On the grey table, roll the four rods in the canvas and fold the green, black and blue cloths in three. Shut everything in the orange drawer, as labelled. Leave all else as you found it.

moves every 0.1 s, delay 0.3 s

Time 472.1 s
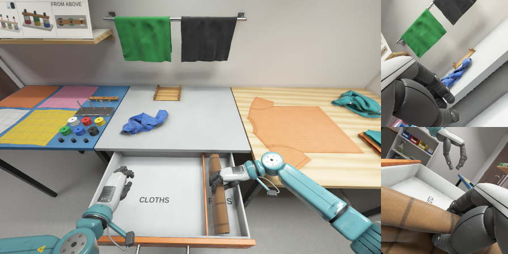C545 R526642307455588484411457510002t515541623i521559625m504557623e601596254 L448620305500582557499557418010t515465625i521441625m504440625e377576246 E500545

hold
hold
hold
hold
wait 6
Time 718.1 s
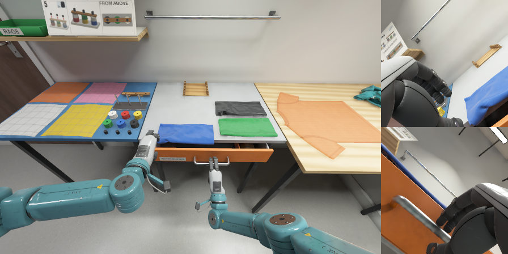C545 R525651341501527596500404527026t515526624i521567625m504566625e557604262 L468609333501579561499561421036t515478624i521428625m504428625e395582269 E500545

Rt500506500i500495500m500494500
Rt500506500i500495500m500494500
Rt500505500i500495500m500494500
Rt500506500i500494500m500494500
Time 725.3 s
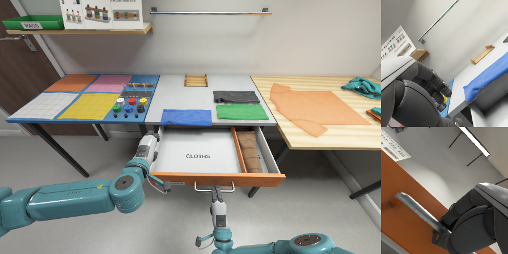C545 R525652311501528596500404528000t515540623i520549624m506547622e571608253 L468609333501579561499561421036t515478624i521428625m504428625e395582270 E500545

B493500500
B495500500
B496500500
hold
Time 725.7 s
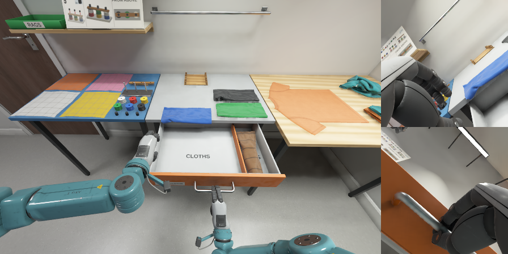C545 R525652311501528596500404528000t515541623i520549624m506547622e571608253 L468609333501579561499561421036t515478624i521428625m504428625e395582269 E500545

hold
hold
hold
hold
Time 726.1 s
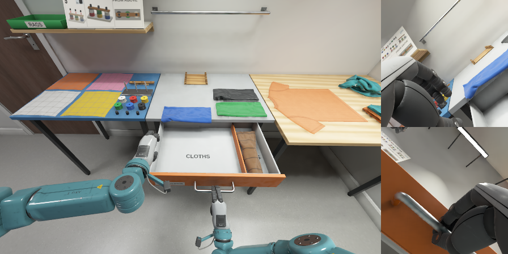C545 R525652311501528596500404528000t515540623i520549623m506547622e571608253 L468609333501579561499561421036t515478624i521428625m504428625e395582269 E500545

R500500500
hold
R500499499
Rt504527487
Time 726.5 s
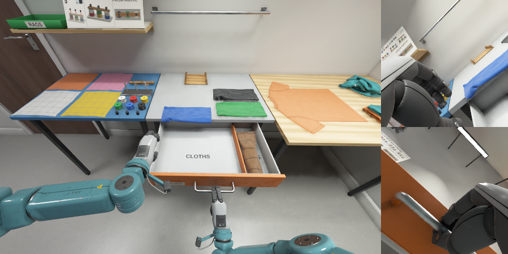C545 R525652311501528596500404528000t515541623i520549623m506547622e571608252 L468609333501579561499561421036t515478624i521428625m504428625e395582269 E500545

R500500500
hold
hold
Rt503525487m499495498
Rt503521489i500487494m499496498
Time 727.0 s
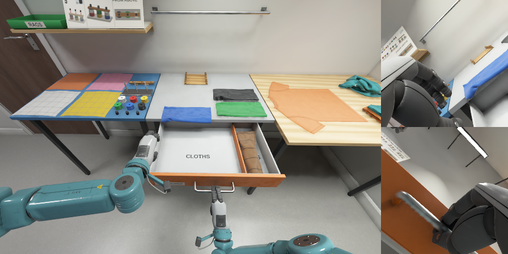C545 R525652311501527596500404527000t515542623i520550624m506547622e570608252 L468609333501579561499561421036t515478624i521428625m504428625e395582269 E500545

R500499499t501508496i501496498m499499499
R500498499t499497500i499503501m500501500
R499498498t498496500i497504501m501503501
Rt499496500i499504501m501503501
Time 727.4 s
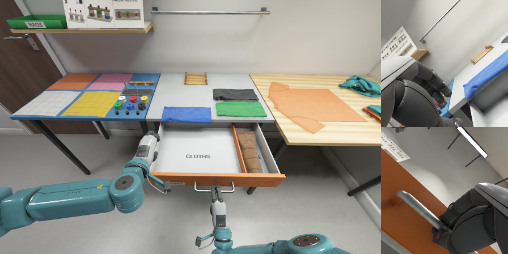C545 R525653312501527596500404527000t516542622i524549624m504546622e570608252 L468609333501579561499561421036t515478624i521428625m504428625e395582269 E500545

Ri499504500m501503500
Rt500496500i499505500m501505500
Rt500490501i499511501m500514502
Rt500485501i500516501m500516502
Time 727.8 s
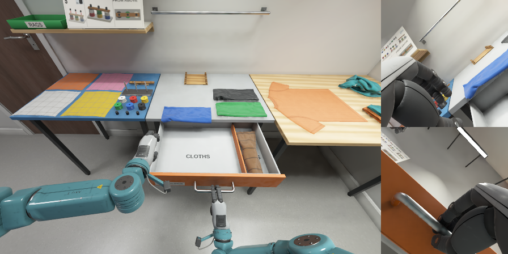C545 R525652311501527596501404527000t515537623i522553625m505549623e570608252 L468609333501579561499561421036t515478624i521428625m504428625e395582269 E500545

Rt500489501m499516502
Rm499510501
hold
hold
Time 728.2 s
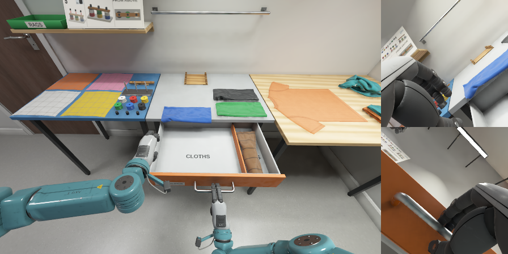C545 R525652311501527596500404527024t515526623i521567626m505564625e571608252 L468609333501579561499561421036t515478624i521428625m504428625e395582269 E500545

hold
hold
Re503501495
R500499500
hold
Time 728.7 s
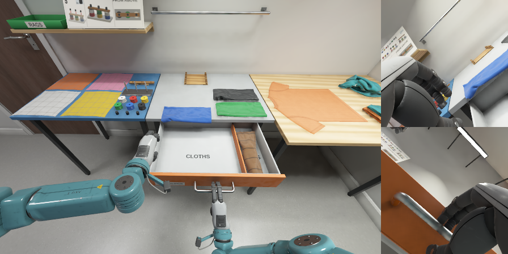C545 R525652311501527596500404527034t515522624i521571626m505571625e571608252 L468609333501579561499561421036t515478624i521428625m504428625e395582269 E500545

hold
hold
R500499500
hold
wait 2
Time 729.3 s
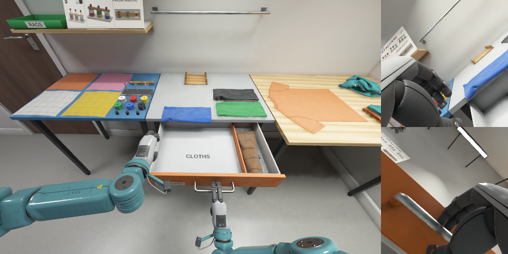C545 R525652311501527596500404527034t515522624i521571626m505571625e571609251 L468609333501579561499561421036t515478624i521428625m504428625e395582269 E500545

hold
R500499499
R500499498
R500499496
R500499493e504502492
R500498490e506503488
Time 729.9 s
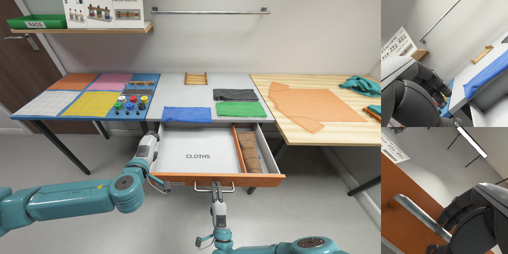C545 R525651311501527596500404527034t515522624i521571626m505571625e572609251 L468609333501579561499561421036t515478624i521428625m504428625e395582269 E500545

R500498487e506503486
R500496487e507502486
R499493488e508501490 L499501499t500501500i500499500m500499500
R498488490497500500500 L498502498501500500500t500505500i500495500m500495500
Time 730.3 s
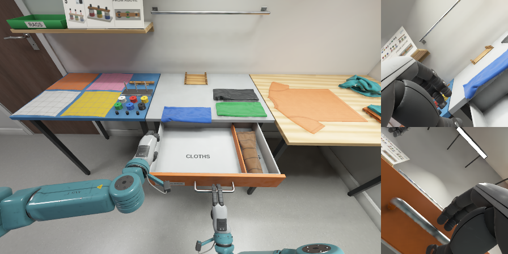C545 R525651307501528596500404528034t515522624i521571626m505571625e573609249 L468609333501579561499561421036t515478624i521428625m504428625e395582269 E500545

R497484493493500500500 L498503497502500500500
R496479496491500500500 L498504496503500500500i500497500m500497500
R496475498490500500500t501498501i500502500m500502500 L497505495504500500500
R495473500490500500500t501497501i500503500m500503500 L495505495504500500500
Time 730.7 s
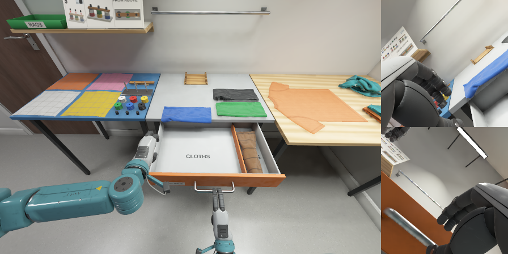C545 R524647302501531595500405531034t515522624i521571626m505571625e578610244 L467609333501578562499562422041t515481624i521425626m504425625e395582268 E500545

R494473503491500500500 L495506494504500500500
R492474506491500500500t500499500 L495507493504500500500
R491474508491500500500e505495510 L495508492504500500500
R490475511492500500500 L495508492504500500500
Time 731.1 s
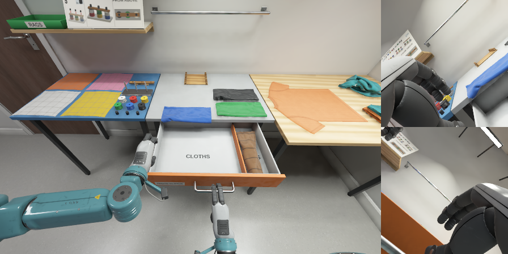C545 R522637302501545589500411545038t515520625i521573626m505573625e587607245 L466611331501575566499566425045t515483624i521423626m504423625e394583266 E500545

R490477513492500501500t500499500i500501500m500501500 L495508492504500500500
R490481514493500501500t500497500i500503500m500503500 L495508491504500500500
R490485516495500500500 L495508491504500500500
R490490519497500500500 L495508491503500500500
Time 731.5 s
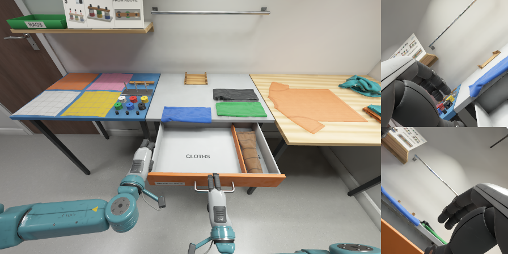C545 R518626306502557582501418557039t515520625i521574626m505574625e589604248 L464614327501571571499571429045t515483624i521423626m504423625e392585262 E500545

R490494520498499500500 L496507491503500500500
R491496522499500500500e491496514 L496507490503500500500
R491497521499500500500e490496515 L495506491503500500500
R493498515499500500500 L496504494
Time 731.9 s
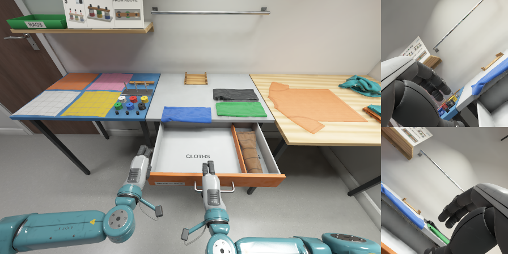C545 R514621313501563578501422563045t515517625i521577626m504577625e587604253 L462618324501567575499575433045t515483624i521423626m504423625e391586258 E500545

L499502498
hold
hold
hold
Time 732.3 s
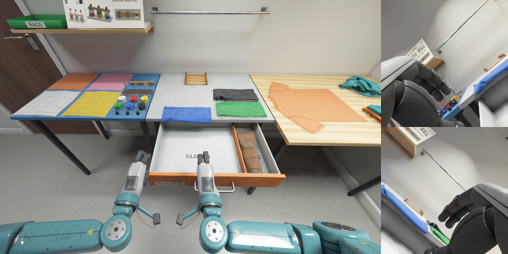C545 R511620320501564577501423564045t515517625i521577626m504577625e583603258 L460620321501564577499577436045t515483624i521423626m504423625e390587256 E500545

B505499500
B516497500
B530495500
B541493500
B550492500
